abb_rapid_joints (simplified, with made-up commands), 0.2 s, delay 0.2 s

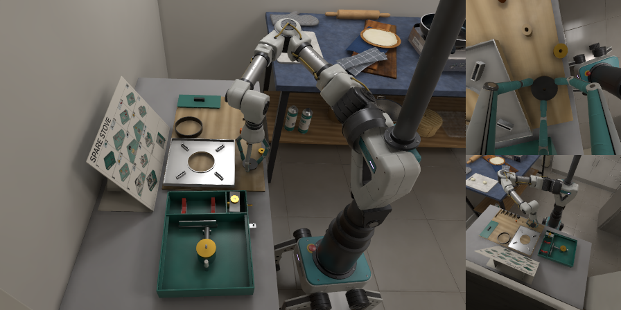R joints 127 66 -122 128 -85 79 109, 391 -231 23, 0 1 -100, -64 77 1, 52, tips 0 -32 199, 29 17 199, -28 16 199. Torso joints 227. Base. Camera 563 550 963, -9 -66 -75, -100 9 4
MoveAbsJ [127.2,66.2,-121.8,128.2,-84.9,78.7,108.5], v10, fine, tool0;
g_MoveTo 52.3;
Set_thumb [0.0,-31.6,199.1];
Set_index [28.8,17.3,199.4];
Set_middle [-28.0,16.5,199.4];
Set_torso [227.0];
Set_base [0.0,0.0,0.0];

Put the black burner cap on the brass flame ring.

MoveAbsJ [128.5,66.4,-120.8,128.1,-83.2,80.3,108.1], v50, fine, tool0;
g_MoveTo 37.2;
Set_thumb [0.0,-24.8,198.2];
Set_index [19.2,11.3,197.1];
Set_middle [-19.0,11.2,197.3];
Set_base [-0.1,0.1,0.0];
